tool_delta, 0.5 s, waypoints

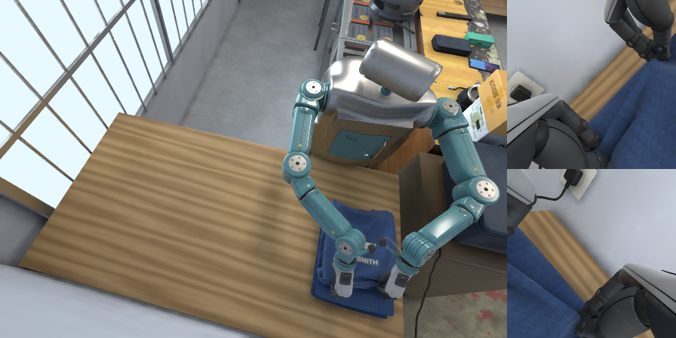R 324 971 94, 1 100 5, -10 5 -99, 0, tips 14 37 125, 21 51 126, 3 51 126. L 483 984 89, 0 100 0, 31 0 95, 1, tips 15 -34 124, 22 -50 126, 5 -51 126. Base. Camera 1045, 4 87 49, 100 -4 0

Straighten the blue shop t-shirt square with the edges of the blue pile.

R499508494496500500500t507541477i496471484m503484491 L498492488500500500499t506461480i495529484m500516491 B500500500
